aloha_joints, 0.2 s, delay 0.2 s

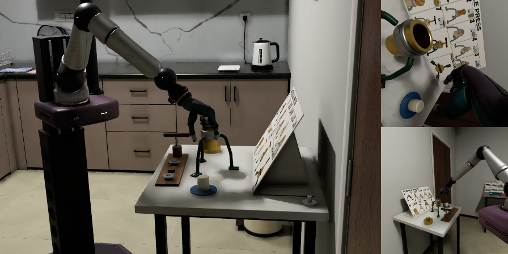R joints 4 46 28 86 -45 8 -23, 696 183 162, 46 -25 -85, 48 88 0, 34, tips 15 13 124, 15 81 126, 6 43 74, -10 40 66, -21 39 59. Torso joints 749. Base. Camera 1874 -752 630, -77 57 -28, 60 80 -3
[0.074, 0.797, 0.486, 1.496, -0.777, 0.136, -0.395, 0.35, 0.015, 0.013, 0.124, 0.015, 0.081, 0.126, 0.006, 0.043, 0.074, -0.010, 0.040, 0.066, -0.021, 0.039, 0.059, 0.749, 0.000, 0.000, 0.000]

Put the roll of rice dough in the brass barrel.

[0.003, 0.966, 0.288, 1.365, -0.776, 0.023, -0.349, 0.36, 0.015, 0.013, 0.124, 0.015, 0.081, 0.126, 0.006, 0.043, 0.074, -0.010, 0.040, 0.066, -0.021, 0.039, 0.059, 0.749, 0.000, 0.000, 0.000]
